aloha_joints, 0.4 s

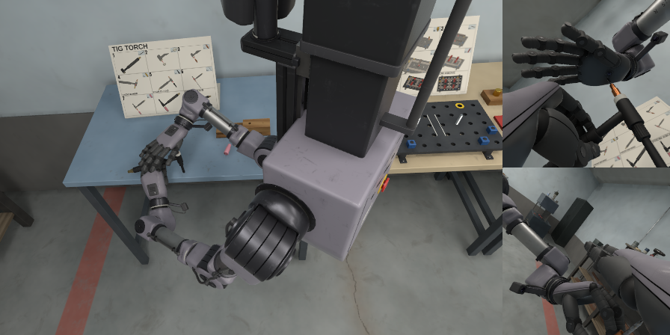R joints 35 -12 82 56 -99 -65, 557 23 961, 0 47 -88, 0 88 47, 29, tips 56 104 75, 30 143 97, 5 153 102, -20 145 98, -44 122 85. L joints 21 0 61 130 -57 -113, 618 16 929, 62 -77 -16, -20 4 -98, 14, tips 16 -31 124, 22 -60 125, 5 -60 125, -12 -59 122, -30 -55 109. Torso joints 462. Base. Camera -118 420 1803, 40 -49 -78, -83 -56 -7
[0.367, -0.006, 1.071, 2.270, -0.987, -1.976, 0.15, 0.016, -0.031, 0.124, 0.022, -0.060, 0.125, 0.005, -0.060, 0.125, -0.012, -0.059, 0.122, -0.030, -0.055, 0.109, 0.603, -0.208, 1.427, 0.973, -1.731, -1.136, 0.31, 0.056, 0.104, 0.075, 0.030, 0.143, 0.097, 0.005, 0.153, 0.102, -0.020, 0.145, 0.098, -0.044, 0.122, 0.085, 0.462, 0.000, 0.000, 0.000]

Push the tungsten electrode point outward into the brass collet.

[0.388, -0.001, 1.002, 2.335, -1.041, -2.036, 0.00, 0.020, -0.069, 0.105, 0.020, -0.038, 0.116, 0.005, -0.048, 0.119, -0.013, -0.056, 0.121, -0.030, -0.055, 0.109, 0.584, -0.230, 1.443, 0.949, -1.730, -1.139, 0.31, 0.056, 0.104, 0.075, 0.030, 0.143, 0.097, 0.005, 0.153, 0.102, -0.020, 0.145, 0.098, -0.044, 0.122, 0.085, 0.462, 0.000, 0.000, -0.001]
